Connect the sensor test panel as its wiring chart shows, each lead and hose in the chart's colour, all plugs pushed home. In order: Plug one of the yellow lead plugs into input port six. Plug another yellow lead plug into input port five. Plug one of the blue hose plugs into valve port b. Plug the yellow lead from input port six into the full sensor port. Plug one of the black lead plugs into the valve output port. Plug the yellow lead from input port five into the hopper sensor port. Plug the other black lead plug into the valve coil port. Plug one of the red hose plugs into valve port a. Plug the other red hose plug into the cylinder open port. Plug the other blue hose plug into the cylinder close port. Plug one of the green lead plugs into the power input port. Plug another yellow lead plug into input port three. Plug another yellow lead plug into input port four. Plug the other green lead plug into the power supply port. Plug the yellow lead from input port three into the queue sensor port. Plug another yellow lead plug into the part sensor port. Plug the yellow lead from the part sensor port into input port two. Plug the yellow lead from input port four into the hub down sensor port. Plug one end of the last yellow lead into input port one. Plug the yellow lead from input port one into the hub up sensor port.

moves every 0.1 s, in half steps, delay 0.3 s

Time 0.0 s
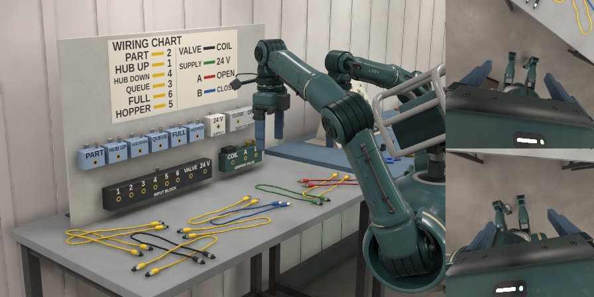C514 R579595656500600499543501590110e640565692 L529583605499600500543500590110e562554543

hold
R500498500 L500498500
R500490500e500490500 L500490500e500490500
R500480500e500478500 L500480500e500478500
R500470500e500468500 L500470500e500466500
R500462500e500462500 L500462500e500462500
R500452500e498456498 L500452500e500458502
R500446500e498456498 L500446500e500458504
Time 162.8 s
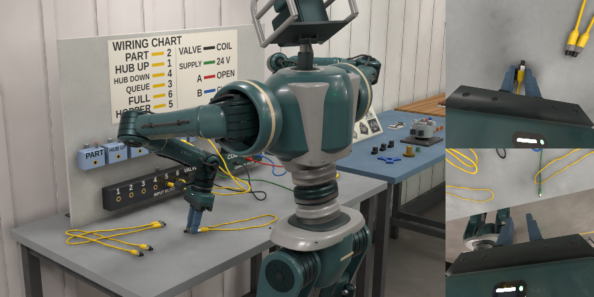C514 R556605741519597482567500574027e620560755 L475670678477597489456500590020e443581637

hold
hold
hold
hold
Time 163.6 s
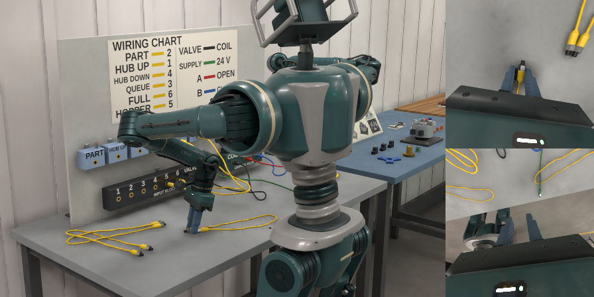C514 R556605741519597482567500574027e620560755 L475670678477597489456500590020e443581637

hold
hold
hold
hold
hold
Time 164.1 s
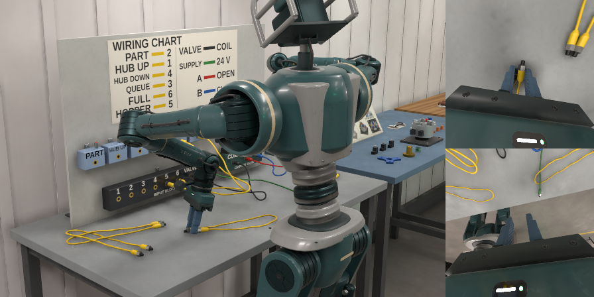C514 R556605741519597482567500574027e620560755 L475670678477597489456500590020e443581637

hold
hold
hold
hold
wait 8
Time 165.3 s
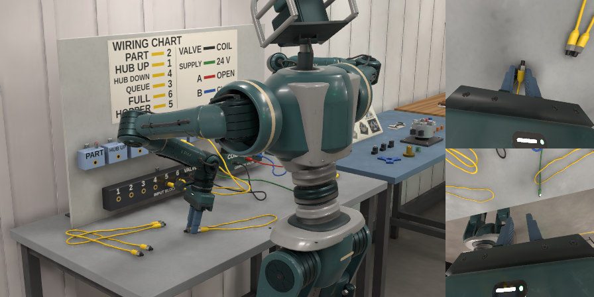C514 R556605741519597482567500574027e620560755 L475670678477597489456500590020e443581637

hold
hold
hold
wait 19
L500504500500500500510
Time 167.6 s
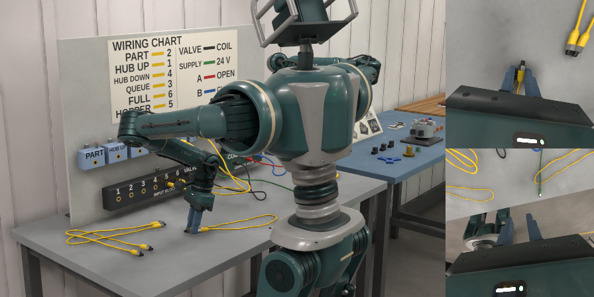C514 R556605741519597482567500574027e620560755 L475670678477597489456500590020e443581637

hold
L498498500
L496480503e498482502
L498458502
L500444500
L500448498
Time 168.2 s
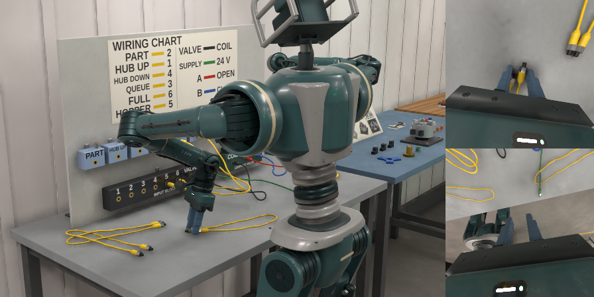C514 R556605740519597482567500574027e620560755 L475670678477597489456500590030e443579637

L500470500498500500497
L500490500
L500500500
hold
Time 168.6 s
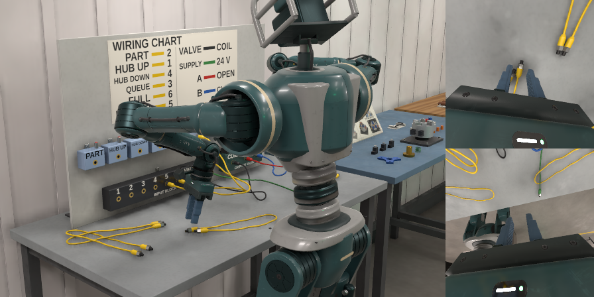C514 R556605740519597482567500574027e620560755 L475660678477597489456499590030e441573636

hold
L498504500500500500495
L484518496
L471536490
L477544493
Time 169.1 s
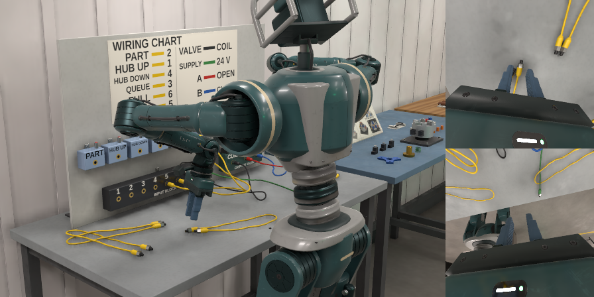C514 R556605741519597482567500574027e620560755 L475659678477597488456500590023e441573636

L490542497
L500532500
L502520500
L509510505
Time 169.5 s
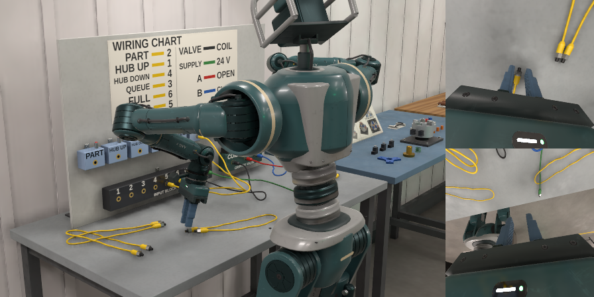C514 R556605740519597482567500574027e620560755 L471666677477597488455500590022e441577634

L517504508500500500514
L513500508
L506498503
hold
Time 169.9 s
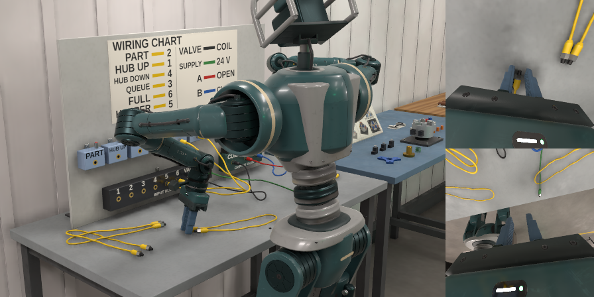C514 R556605740519597482567500574027e620560755 L472670678477597488456500590022e442580636

L502500500500500500490
L507500505
L513500508
L517500508
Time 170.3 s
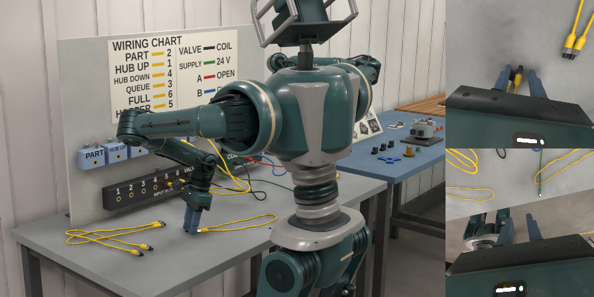C514 R556605741519597482567500574027e620560755 L473670678477597488456500590036e443580636

L517500508
L511500505
hold
hold
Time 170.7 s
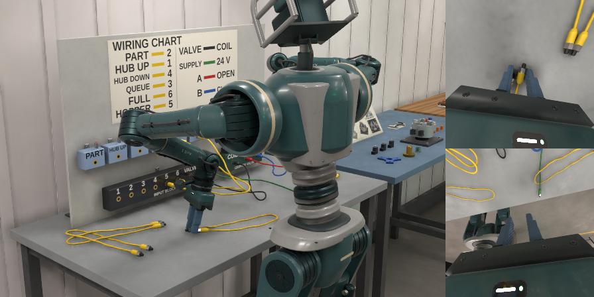C514 R556605741519597482567500574027e620560755 L476670680477597488456500590026e444581639

hold
hold
L503504506500504500500
L507506511500508500474
L505506509
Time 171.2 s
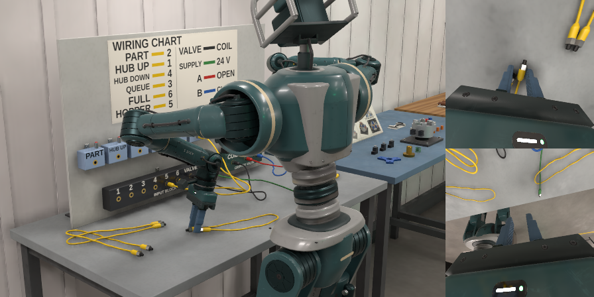C514 R556605741519597482567500574027e620560755 L477670680477597488456500590026e444581639

hold
hold
L504504500
hold
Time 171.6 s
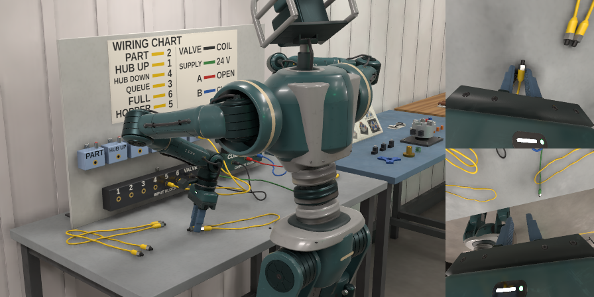C514 R556605740519597482567500574027e619560755 L477670682476596489459500591020e445581640

hold
hold
hold
hold
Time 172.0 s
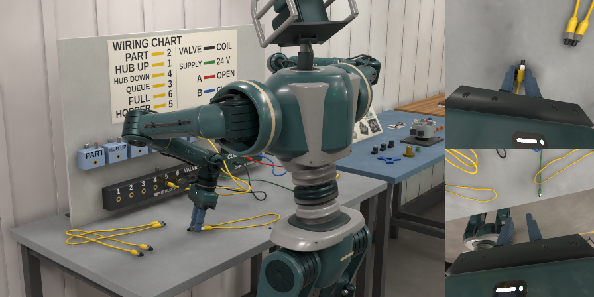C514 R556605740519597482567500574027e620560755 L478670682476596489459500591020e445581641

hold
hold
hold
hold
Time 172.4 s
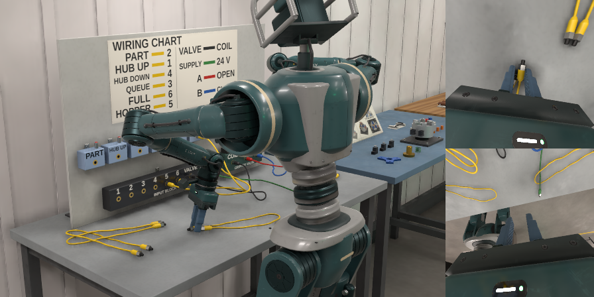C514 R556605740519597482567500574027e620560755 L478670682476597489459500591020e445581641

hold
hold
hold
hold
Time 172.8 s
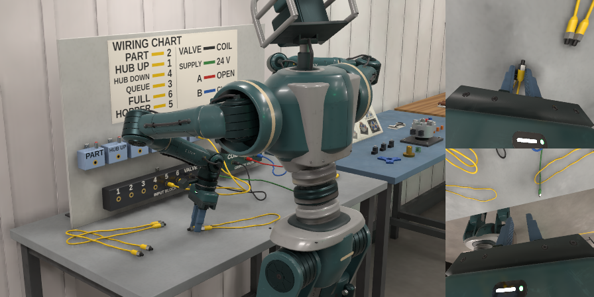C514 R556605740519597482567500574027e620560755 L478670682476597489459500591020e445581641

hold
hold
hold
hold
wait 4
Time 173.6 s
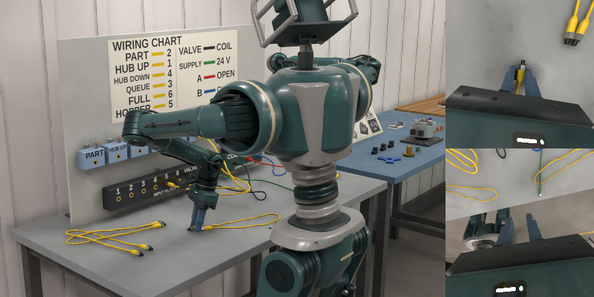C514 R556605740519597482567500574027e620560755 L478670682476597489459500591020e445581641

hold
hold
hold
hold
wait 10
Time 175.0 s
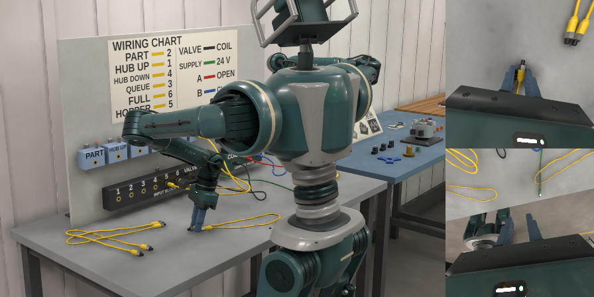C514 R556605740519597482567500574027e620560755 L478670682476597489459500591020e445581641

hold
hold
hold
hold
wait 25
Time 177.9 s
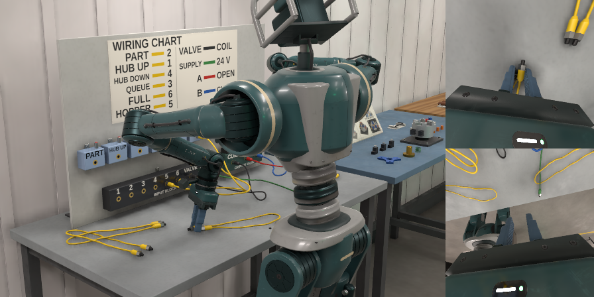C514 R556605741519597482567500574027e620560755 L478670682476597489459500591020e445581641

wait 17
L500504500500500500510
L498502500500500500505
L484502498
L472502497
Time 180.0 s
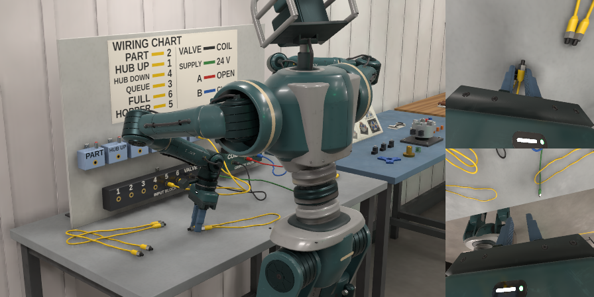C514 R556605740519597482567500574027e620560755 L478670682476597489459500591021e445581641

L476502495
L488502497500500502475
hold
hold
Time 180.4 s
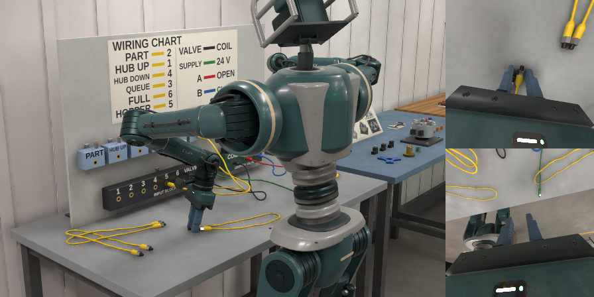C514 R557605741519597482567500574027e620560755 L475670681477597489459500591025e444580639

hold
L498502500
L491500509
L481498520
L477500527
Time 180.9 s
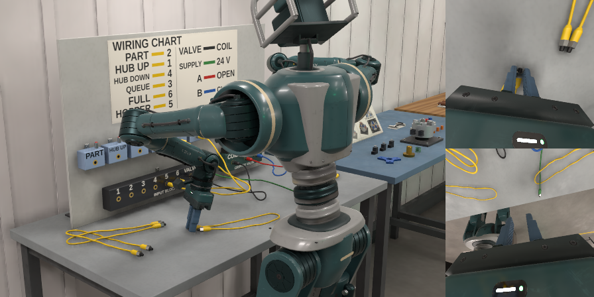C514 R556605741519597482567500574027e620560755 L474670681476597490459500591014e444580638

L479504526500500500510
L488504515500500500507
hold
L496504503
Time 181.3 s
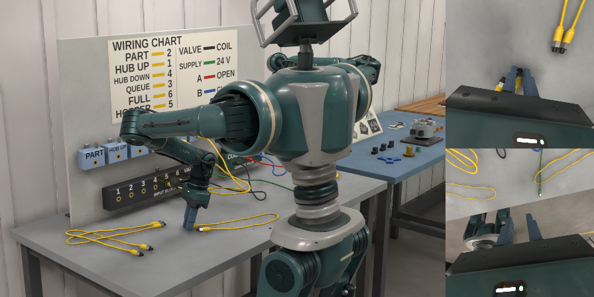C514 R556605741519597482567500574027e619560755 L470670685476597489459500591014e445580640

L500504504
L509504509
L521504513
L523506513
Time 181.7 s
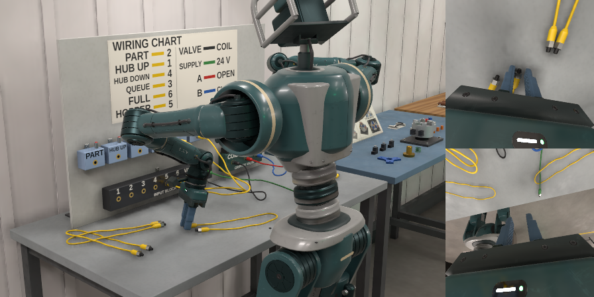C514 R557605740519597482567500574027e620560755 L470670686476597489459501591021e445580640

hold
L512508503502502496479
hold
L508508501500500498500
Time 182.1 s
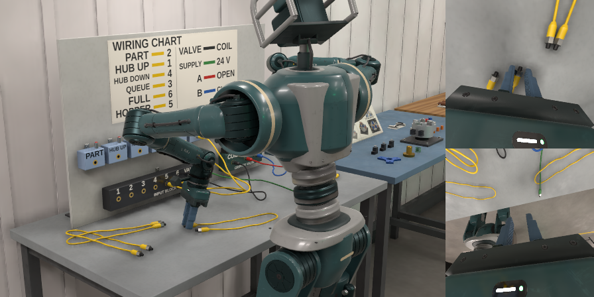C514 R556605740519597482567500574027e619560755 L471670688475596489458500591021e446581642

hold
hold
hold
L506508501500502498510
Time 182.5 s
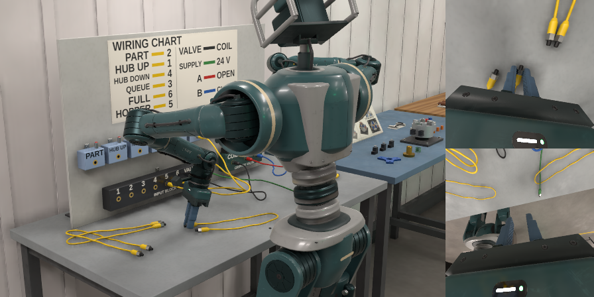C514 R557605740519597482567500574027e620560755 L472670688475596489458500591015e446581642

L506508501500502498507
hold
L503508504500500498500
L511506507
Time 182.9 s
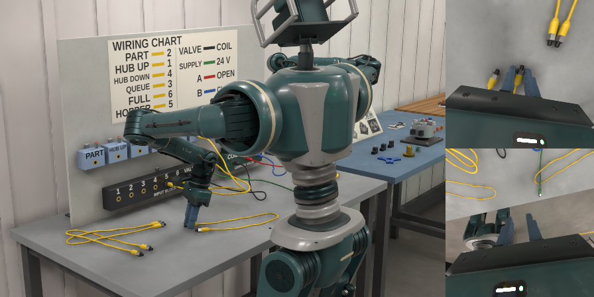C514 R557605740519597482567500574027e619560755 L472670688476596489459500591021e446581642

L525506513
L530506516
L529506512
L515506506500502498478
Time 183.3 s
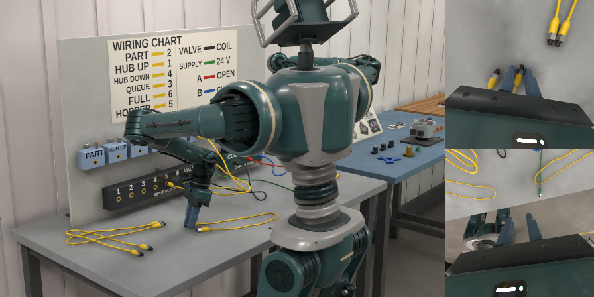C514 R556605740519597482567500574027e619560755 L473670688475596489458500591021e447581643

hold
hold
hold
hold
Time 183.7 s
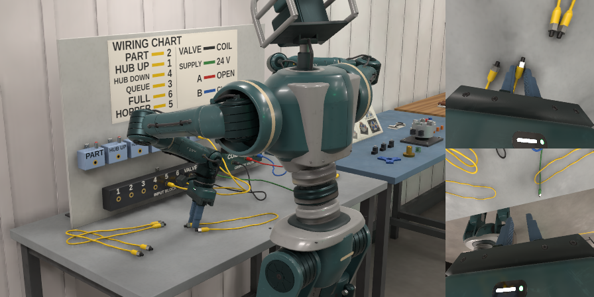C514 R556605740519597482567500574027e620560755 L476670690475596489459500591013e448582645

hold
L502476500500508498500
L498442504500520498500e485454490
L475410521500544498500e481426488
L455404537500566498500e480422481
L433426554500580500500e481442474
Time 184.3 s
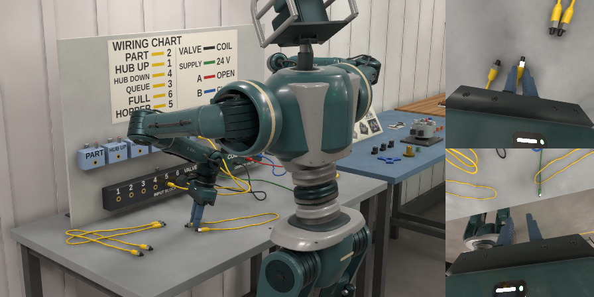C514 R556605741519597482567500574027e620560755 L476667690476597491463500593012e447578644

L420454565500588500500e485466474
L413480572500588500500
L415496570500580500500
L424510565502564500500
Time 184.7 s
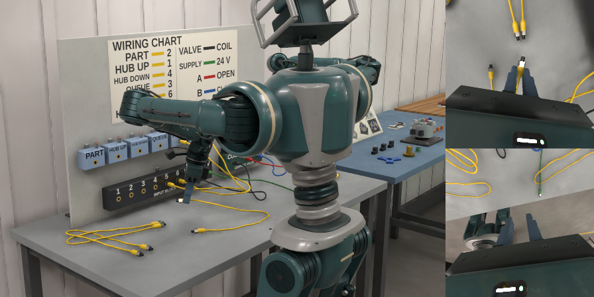C514 R557605741519597482567500574027e620560755 L466650699475597503511500599012e443565639

L435522557502546500500
L448530546500530500500
L461530536500518500500
L480520520
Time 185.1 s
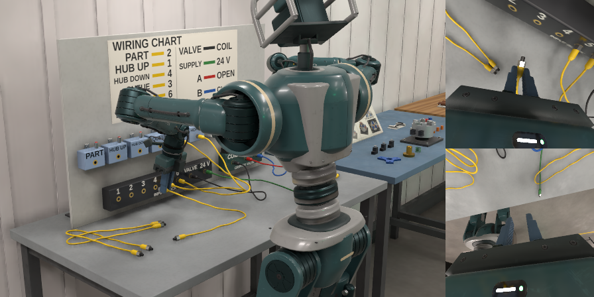C514 R556605741519597482567500574027e620560755 L449650713480597515559500581012e443568639

hold
hold
hold
L500500500
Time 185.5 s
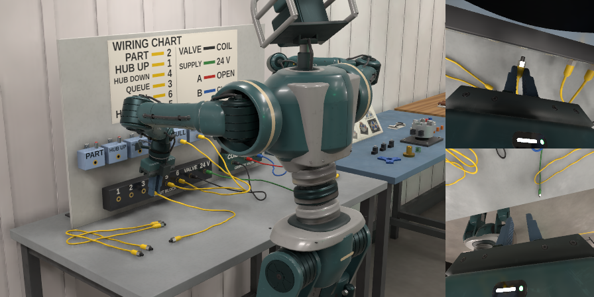C514 R556605741519597482567500574027e620560755 L442654720482597517567500574012e445572642

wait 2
L492500501
L483500504
L483502506
L489502507
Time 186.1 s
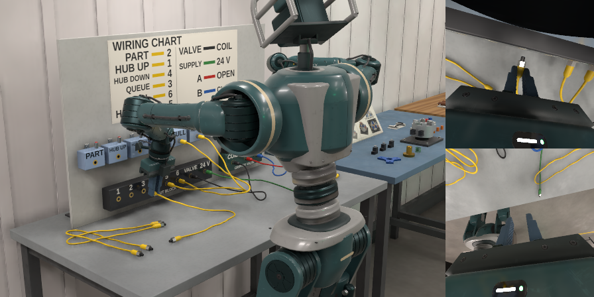C514 R556605741519597482567500574027e620560755 L442654720482597517567500574012e445572642

L491500507
L493500507
hold
hold
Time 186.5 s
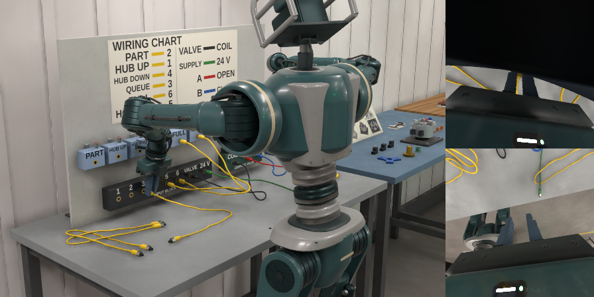C514 R556605741519597482567500574027e619560755 L439654721482597517567500574012e445573642

L498500504
hold
hold
L495500505
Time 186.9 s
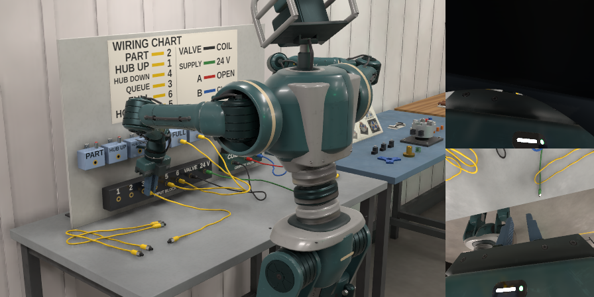C514 R557605740519597482567500574027e620560755 L439654721482597516567500574012e446573643

L493500507
hold
L493502507
hold
hold
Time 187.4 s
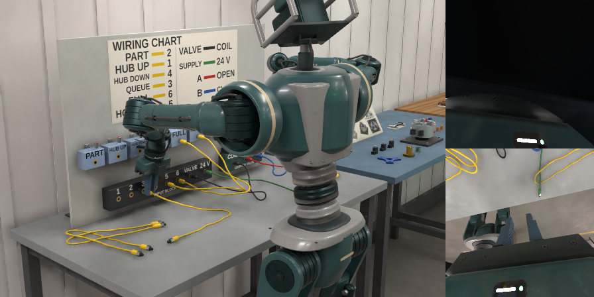C514 R557605740519597482567500574027e620560755 L439654722482597516567500574012e446573643

hold
L493502507
L489502511
L486502512
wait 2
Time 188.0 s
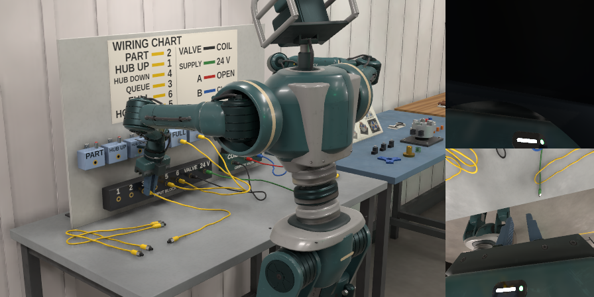C514 R557605740519597482567500574027e620560755 L438654722482597516567500574012e446574644

hold
hold
L493500509
hold
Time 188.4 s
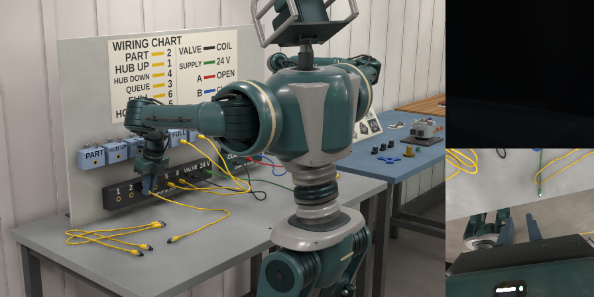C514 R557605740519597482567500574027e619560755 L437654723482597516567500574012e446574644

L498500504
L504500498
L506500497
hold
hold
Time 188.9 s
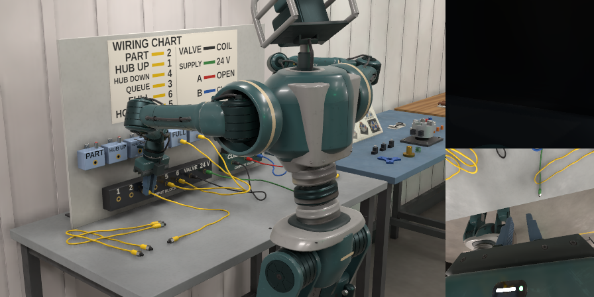C514 R556605741519597482567500574027e620560755 L437654723482597517567500574012e446574643

L506500497500500500512
hold
hold
hold
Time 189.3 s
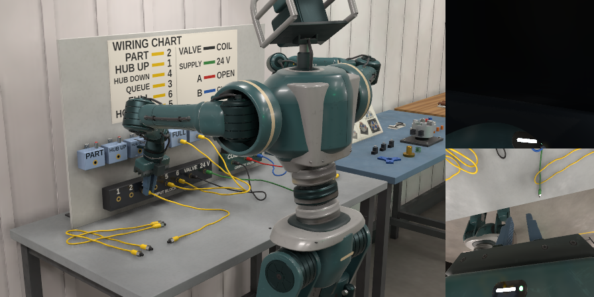C514 R556605741519597482567500574027e619560755 L438655722481597517567500574015e446573643

R501502506 L502498498498500498500
R506504531500502500500 L512478487497500496500
R515506562502506502500 L524456471495500493503
R523510597504510502500 L533436442491500491500
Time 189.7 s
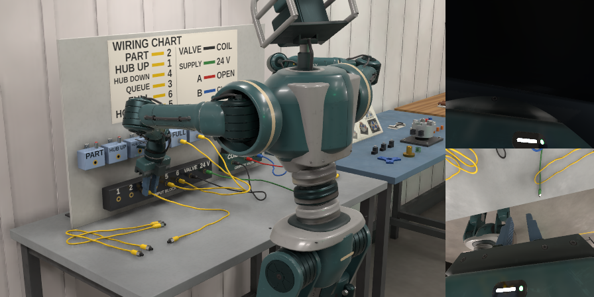C514 R556605741519597482567500574027e620560755 L438654722482597517567500574024e446573643

R530514622504510502500 L535426413488500486500
R530516633504510502500 L525430394486500484500
R532516635504512502500 L518440383486500484500e469450406
R532518633506516503500 L513446377488500486500
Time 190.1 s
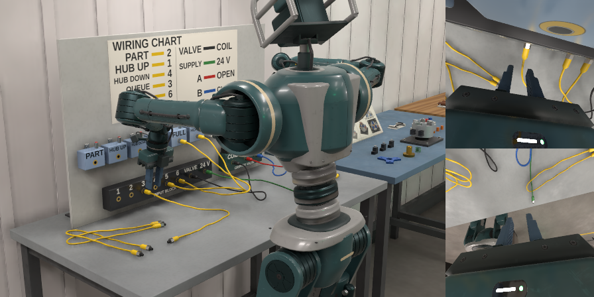C514 R561607759516597482572501570027e624563753 L444642710488599511567500574027e440565634

R536524633508520503500 L511446376488500486500
R543532630511528505500 L509446376486502486500
R550542623515540508500e494500501 L509446374486502486500
R560558604521558509500 L511446374488500486500
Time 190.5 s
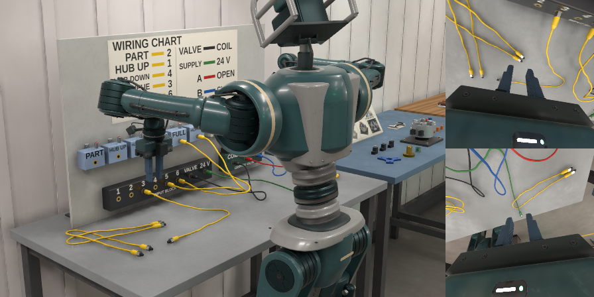C514 R569611787512598483579501561027e622564754 L447630685498600503567499574027e434556613

R568568585529574508500 L511446374488500486500
R574576553532582506500 L511446374486500486500
R574578525534586504500 L509446376486500486500
R572580507534586498500 L510450384488500486500
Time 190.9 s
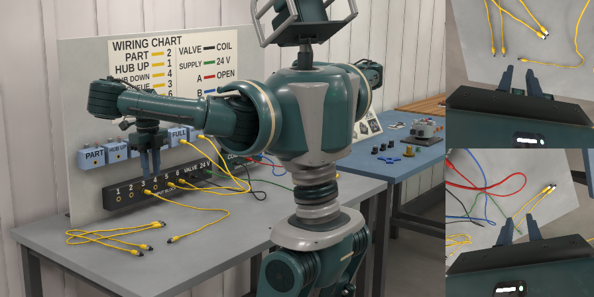C514 R581622809502600493597500526027e624565753 L449619660507600495568499574027e435553589

R571582498531584494500 L509454394487500488500
R565592496527576491500 L506462412489500491500
R555600495521566490500 L504472434491500491500
R533590496513540493500 L503484462
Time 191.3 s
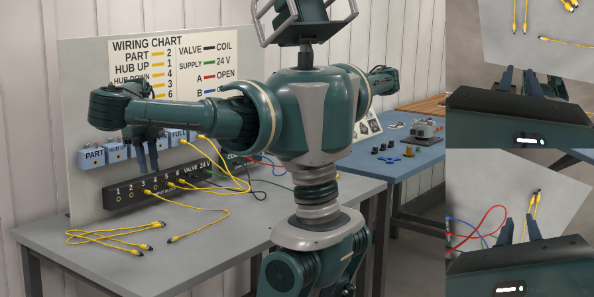C514 R596639812506599514594499465027e636568746 L451608636515598487568500574027e441555568

R512568497
R502536498
R498512500
hold
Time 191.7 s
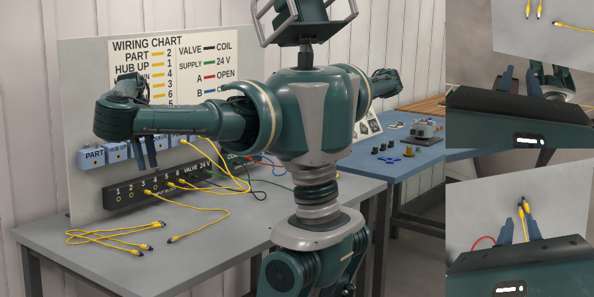C514 R604657811517596520578499437027e634570747 L452605626519597483567500574027e444558561

hold
hold
R488518484500500500484
R475536471
R479542475
